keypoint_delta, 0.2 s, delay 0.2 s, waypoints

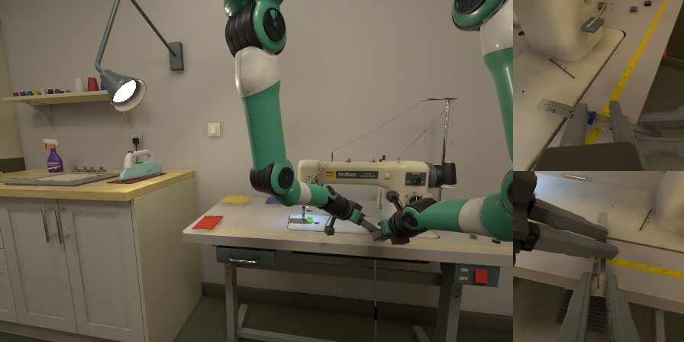R 384 327 702, 5 60 80, 100 0 -6, 15. L 389 322 759, 79 55 28, 33 0 -94, 24. Base. Camera 365, 0 15 99, 100 2 0

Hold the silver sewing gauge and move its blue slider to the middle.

R499500503516500499486500501 L464474500499500505501501496 B500500500
